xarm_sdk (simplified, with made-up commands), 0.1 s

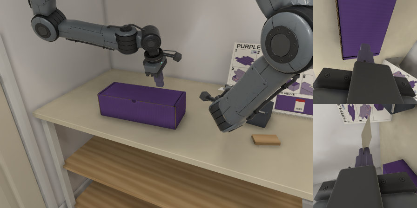R 333 -269 182, 96 24 -13, -14 2 -99, 0. L 308 4 179, 34 2 -94, 94 3 34, 0. Base. Camera -488 -408 567, 77 42 -47, 46 -89 -3
right.set_servo_cartesian([333.5, -268.7, 182.4, -97.6, 2.7, -76.4])
right.set_gripper_position(1)
left.set_servo_cartesian([307.8, 3.7, 179.3, 160.4, -0.5, 91.8])
left.set_gripper_position(0)
base.move(0.0, 0.0, 0.0)

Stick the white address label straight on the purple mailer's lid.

right.set_servo_cartesian([333.5, -268.4, 182.3, -97.6, 2.7, -76.5])
right.set_gripper_position(0)
left.set_servo_cartesian([307.5, 4.0, 179.3, 160.4, -0.4, 91.8])
base.move(-18.8, 46.0, 0.9)
